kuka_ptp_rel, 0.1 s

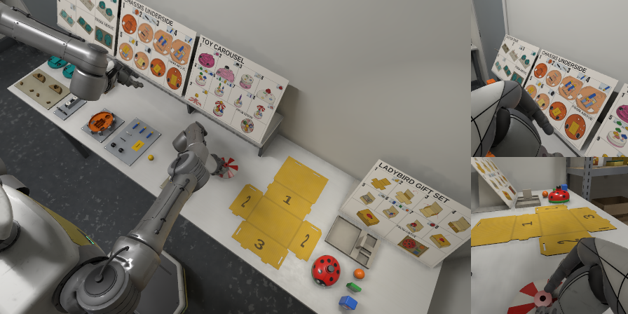R joints 79 3 -118 37 -105 86 8, 692 -111 833, 56 -25 -79, -41 -91 0, 8, tips 16 33 134, 17 68 135, 7 47 77, -11 43 69. L joints 130 64 -116 122 -111 75 -18, 602 202 1263, 55 -27 -79, -44 -90 0, 15, tips 15 -29 134, 16 -73 135, 7 -47 80, -11 -43 71. Torso joints 823. Base. Camera 201 -449 2015, 41 24 -88, 57 -82 4

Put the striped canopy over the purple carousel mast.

R: PTP_REL {A1 0.29, A2 0.16, A3 0.08, A4 0.30, A5 0.10, A6 0.15, A7 -0.01}
R: GRIP(0.0)
R: SET_index({index_x 0.0, index_y -1.7, index_z 0.1})
R: SET_middle({middle_x 0.1, middle_y 0.0, middle_z -1.4})
R: SET_ring({ring_x 0.0, ring_y -0.3, ring_z -1.2})
L: GRIP(14.7)
